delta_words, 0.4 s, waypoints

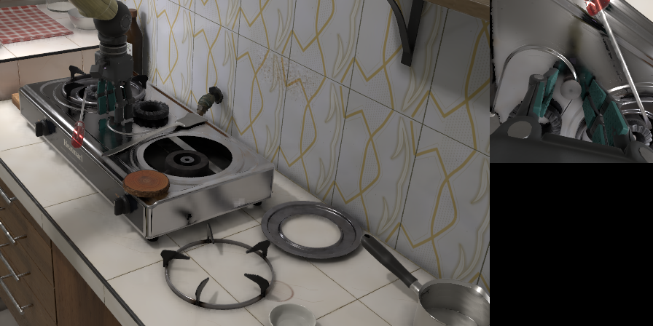R -268 706 1536, 1 100 1, -76 0 65, 52. Camera 836, 4 48 88, 100 -8 0

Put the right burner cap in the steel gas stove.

R right 0 tipaway 0 close 36
